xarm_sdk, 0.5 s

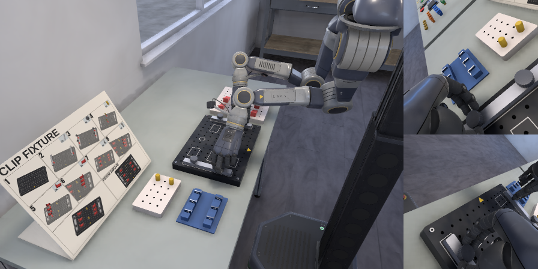R 388 -64 35, 0 0 -100, -38 92 0, 22, tips 15 27 124, 24 65 126, 7 65 125, -10 41 66, -21 39 59. L 389 236 34, 0 0 -100, -12 -99 0, 23, tips 15 -27 125, 24 -65 125, 6 -66 125, -10 -41 66, -21 -39 59. Base. Camera 196 962 709, 28 -76 -59, -94 -35 1
right.set_servo_cartesian([388.1, -64.1, 34.6, 179.8, -0.1, -157.5])
right.set_gripper_position(199)
right.move_thumb(15.2, 27.3, 124.2)
right.move_index(23.6, 64.7, 125.7)
right.move_middle(6.6, 64.9, 125.0)
right.move_ring(-9.6, 40.6, 65.9)
right.move_little(-21.1, 39.0, 59.4)
left.set_servo_cartesian([388.5, 235.9, 33.6, 180.0, -0.1, -6.9])
left.set_gripper_position(206)
left.move_thumb(14.8, -27.2, 124.5)
left.move_index(23.8, -65.3, 125.1)
left.move_middle(6.5, -65.6, 124.7)
left.move_ring(-9.6, -40.7, 65.6)
left.move_little(-21.0, -38.7, 59.5)
base.move(0.0, 0.0, 0.0)

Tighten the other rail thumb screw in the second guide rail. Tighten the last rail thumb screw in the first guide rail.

right.set_servo_cartesian([387.7, -63.8, 35.1, 179.8, -0.2, -153.5])
right.set_gripper_position(27)
right.move_thumb(17.1, 44.9, 118.4)
right.move_index(22.7, 55.2, 122.9)
right.move_middle(5.6, 57.3, 122.1)
right.move_ring(-9.6, 40.6, 62.9)
right.move_little(-20.1, 38.9, 56.1)
left.set_servo_cartesian([388.2, 236.2, 34.2, 180.0, -0.1, -2.4])
left.set_gripper_position(31)
left.move_thumb(16.7, -49.8, 117.2)
left.move_index(22.6, -55.6, 121.8)
left.move_middle(5.5, -57.0, 121.5)
left.move_ring(-9.7, -40.7, 62.6)
left.move_little(-20.1, -38.9, 56.3)
base.move(0.1, 0.0, 0.0)
